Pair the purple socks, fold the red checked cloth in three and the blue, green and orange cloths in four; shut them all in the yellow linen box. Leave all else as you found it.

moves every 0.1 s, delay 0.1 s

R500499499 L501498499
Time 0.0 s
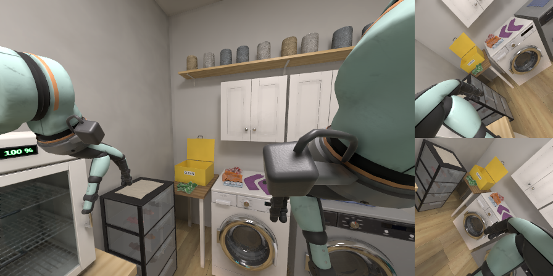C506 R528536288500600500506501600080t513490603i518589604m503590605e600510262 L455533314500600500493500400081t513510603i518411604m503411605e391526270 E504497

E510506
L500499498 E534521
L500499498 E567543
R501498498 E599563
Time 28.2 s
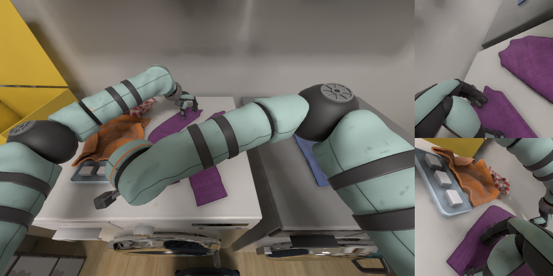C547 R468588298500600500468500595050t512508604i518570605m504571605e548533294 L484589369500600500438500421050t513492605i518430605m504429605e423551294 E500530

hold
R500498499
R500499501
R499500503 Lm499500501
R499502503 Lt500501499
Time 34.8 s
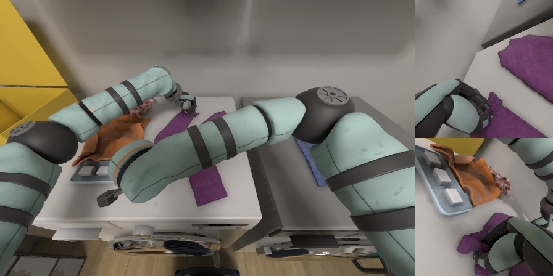C547 R468589299500600501468499595002t514535602i517548604m503550603e548535294 L484590369500600500438500421000t514462601i519452603m503452603e423551294 E500530

Rt501507498i500494499m501498500 Lt500494499i498506499m500501501
Rt500503499i501496499m500499500 L500503499t500498500i499503500m500500501
Rt501510496i500492497m500496499 Lt501495499i499505499m501501500
Rt501511496i500491497 Lt501496499
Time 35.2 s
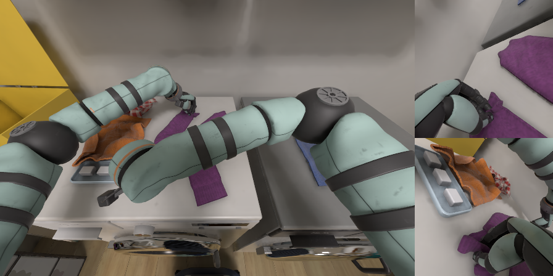C547 R468589299500600501468499595002t514534602i517548604m504550604e548535295 L484589369500600500438501421000t513463602i518452604m503452604e423551294 E500530

R500503499t502520490i499486494m500492497 Lt502489496i500509497m500503499
Rt503525486i499482491m500491496 L500503500t503482491i499514494m500506497
Rt503526485 Lt504477487i499517492m500508497
Ri500481491m501491496 Lt504476486i499518491m501508496
Ri499481491 Li500519491
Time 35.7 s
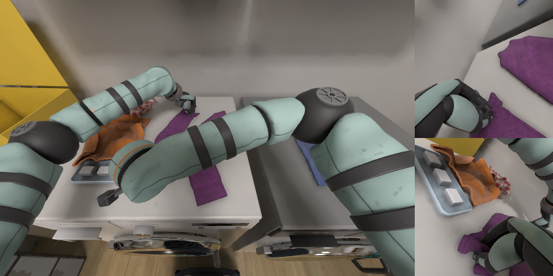C547 R468589299500600501468499595001t514535602i518548604m503549604e547535295 L484589369500600500438501421000t512462602i516452604m503454603e423551294 E500530

R501502500 Lt505475486
R501502500m501491496 Lm500507497
Rt503526485
Ri499480491 Lt504475485i500520490m500508496
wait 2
Rt503527485i499480490m500490496
hold
R500501500 L499501498
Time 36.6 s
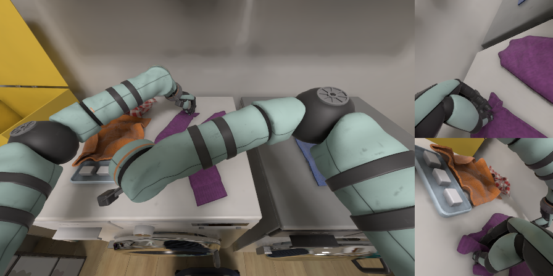C547 R468589299500600501468499595000t514535603i517547604m504548604e548535295 L484589369500600500438501421000t513462602i517453604m505454604e424551294 E500530

R500498502t503528484 L498498497
R500494503 L498495497
R499492502499499500500m500490495 L498492496
R499491502 L498490495
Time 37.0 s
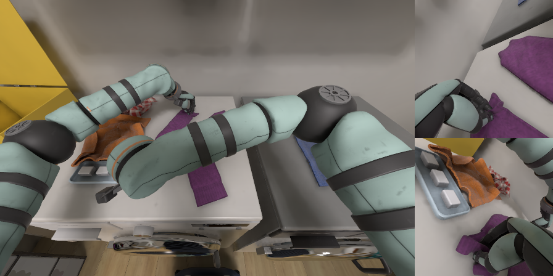C548 R468588299500600500468500595000t514535603i517548605m504547604e548534294 L483588368500600500438500421000t513462602i517453604m505454604e422550293 E500530

R500491502500500500500 L498490495
R500489502 L499488495t504475485
R500486502 L499486496
R499484503 L499485496499500501500
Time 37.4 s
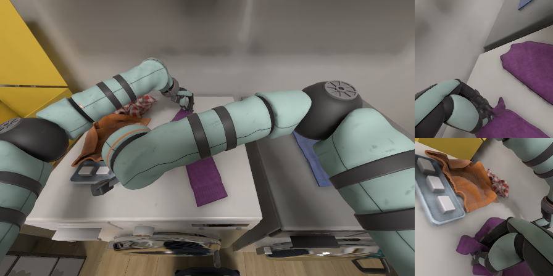C547 R467584301500600499467501594000t514535603i517548605m504547604e548532294 L482584366500600500438500421000t513462602i518453604m505454604e421548292 E500530

R499484503 L499484496
R500484502 L498484496500500500500
R500484502 L498483496
R503484500 L503483496
